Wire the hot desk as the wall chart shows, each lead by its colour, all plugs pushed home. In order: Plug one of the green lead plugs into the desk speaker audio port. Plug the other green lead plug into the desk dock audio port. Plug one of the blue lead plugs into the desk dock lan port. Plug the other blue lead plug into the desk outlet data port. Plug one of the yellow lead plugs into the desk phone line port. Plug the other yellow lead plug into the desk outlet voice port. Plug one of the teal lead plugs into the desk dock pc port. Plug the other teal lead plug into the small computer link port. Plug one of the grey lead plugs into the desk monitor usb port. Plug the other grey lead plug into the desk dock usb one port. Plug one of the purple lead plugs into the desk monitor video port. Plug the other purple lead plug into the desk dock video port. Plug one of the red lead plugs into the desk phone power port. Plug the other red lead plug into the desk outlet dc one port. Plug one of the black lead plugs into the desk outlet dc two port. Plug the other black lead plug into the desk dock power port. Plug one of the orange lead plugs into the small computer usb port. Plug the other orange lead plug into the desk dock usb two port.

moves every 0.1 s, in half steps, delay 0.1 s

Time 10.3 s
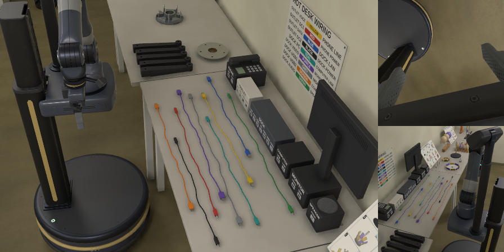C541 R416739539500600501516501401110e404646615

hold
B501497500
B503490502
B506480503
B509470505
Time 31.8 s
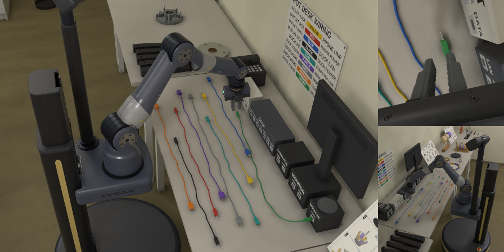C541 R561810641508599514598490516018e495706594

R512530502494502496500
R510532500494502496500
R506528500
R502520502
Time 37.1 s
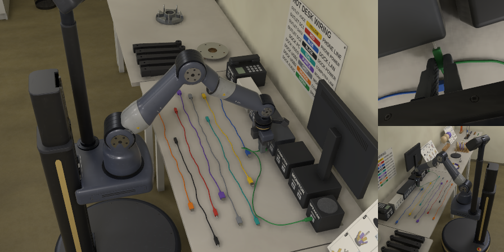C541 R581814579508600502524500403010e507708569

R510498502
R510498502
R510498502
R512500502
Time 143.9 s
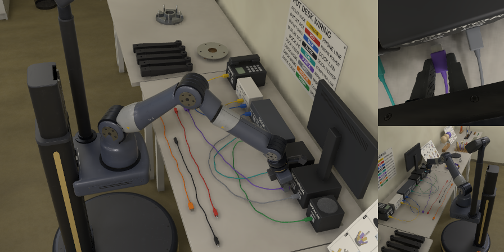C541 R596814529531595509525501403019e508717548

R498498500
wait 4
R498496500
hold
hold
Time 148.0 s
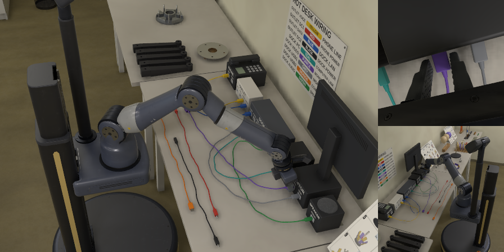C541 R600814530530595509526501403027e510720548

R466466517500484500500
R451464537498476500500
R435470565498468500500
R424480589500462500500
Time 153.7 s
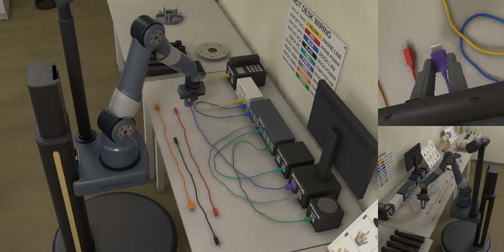C541 R509809648491595530596500528019e470691596

R575478443500550500500
R587486434500554500500
R589492432500556500500
R587496432500556498500
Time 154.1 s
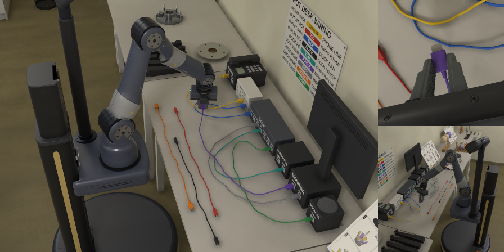C541 R525804636502595531600501491019e471689589

R589498430500558498500
R589498432500558498500
R587500432500556498500
R587500432500556498500
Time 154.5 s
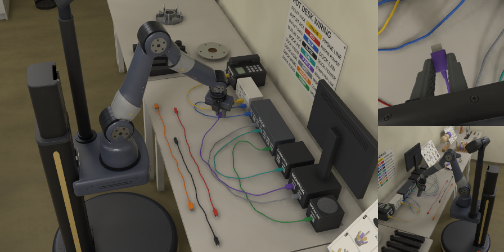C541 R544804621516595528587500450019e476690585

R587500432500556500500
R587504434500556500500
R589506434500556498500
R581510441500554498500
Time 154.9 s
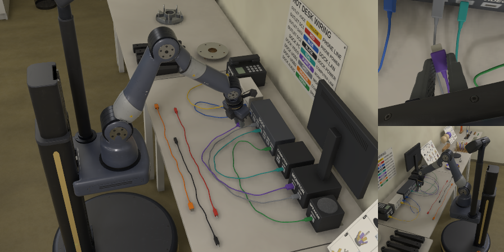C541 R563805607525595519559501419019e484694582

R567518451500546498500
R547524469498534498500
R530530485498524498500
R516528498500514500500
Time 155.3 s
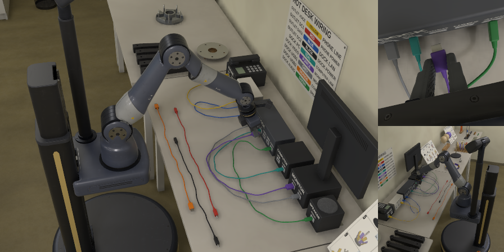C541 R577809598531595510531500405019e493700580

R506520500500508500500
R502510500500504498500
hold
R498500500
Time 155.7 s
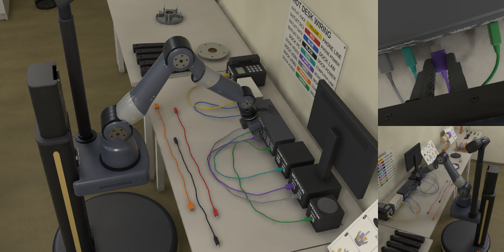C541 R578813597532595508525499403019e496702581

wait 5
R496498500
hold
hold
hold
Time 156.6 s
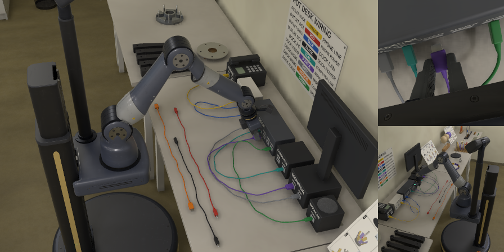C541 R578813598532595508526499403019e496702582

R502500500
R504500500502502500500
R506500500
R506498500
R508498502
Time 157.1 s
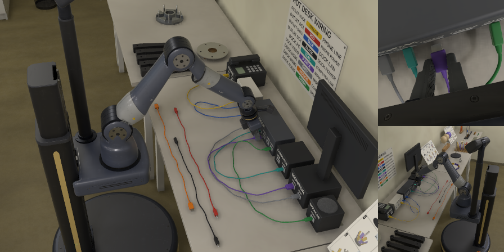C541 R579814598532595508525500403019e497703582

R508498502
R508498502500502500500
R510500502
R514500504
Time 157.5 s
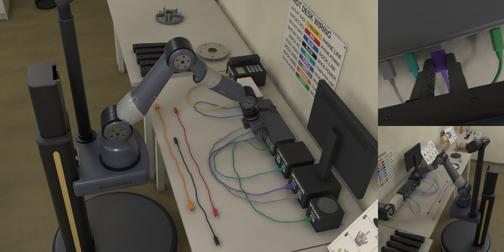C541 R580813598531595508524500403019e498704582

R516500504
R518500504
R520500504
R520500504502500496500
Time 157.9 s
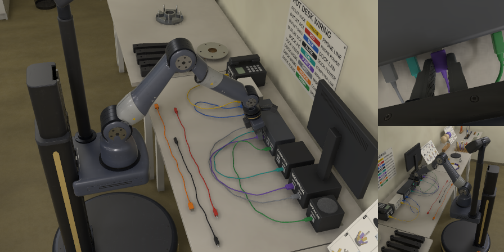C541 R582813599530595508524500403019e499705582

R522500504
R502500500500500500500
R502500498500500496500
hold
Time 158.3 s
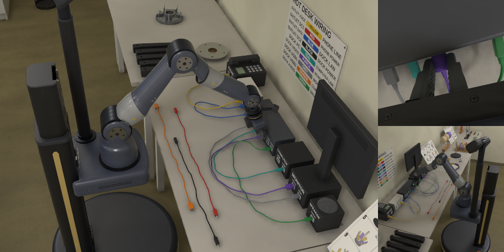C541 R582813599529595508524501403019e500705582

hold
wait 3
R500500498502500496500
R498500498
hold
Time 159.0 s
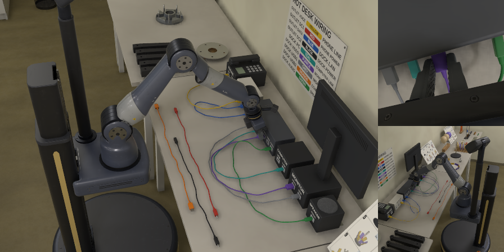C541 R582813599531595509524501403019e499705582

hold
R498500498500500500510
R498500498500500500508
hold
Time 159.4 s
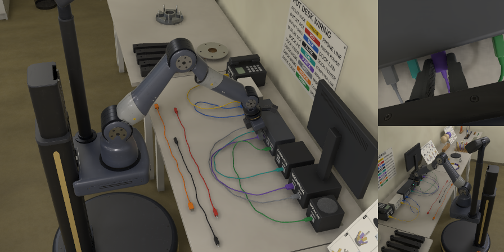C541 R582814599532594509524501403024e499704582

hold
R494492498
R488484496500496500500
R472474503498486500500
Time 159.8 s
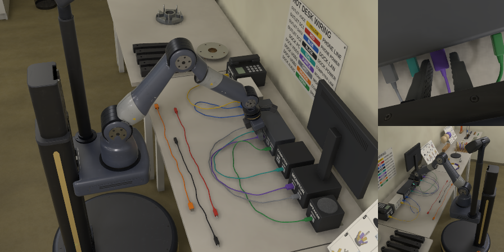C541 R581813599532594509525501403027e498704582

R450466513498476500500
R427464529500464500497
R405474544500454500500
R393484556500450502500
